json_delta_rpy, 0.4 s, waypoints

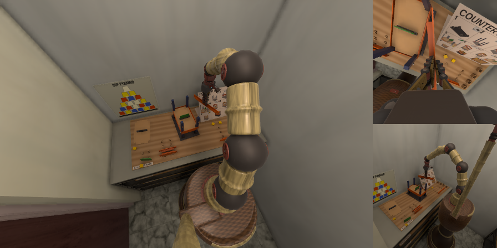R 641 -147 327, -4 0 -100, 47 -88 -2, 2. Base. Camera 46 171 1054, 51 -14 -85, -26 -96 0

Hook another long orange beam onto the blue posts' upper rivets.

{"arm": {"position": {"x": 27.9, "y": 62.6, "z": 21.4}, "rotation": {"roll": -0.5, "pitch": 0.7, "yaw": -17.5}, "grip": 0.00}, "base": {"forward": 0.1, "left": 0.1, "turn_left": 0.0}}
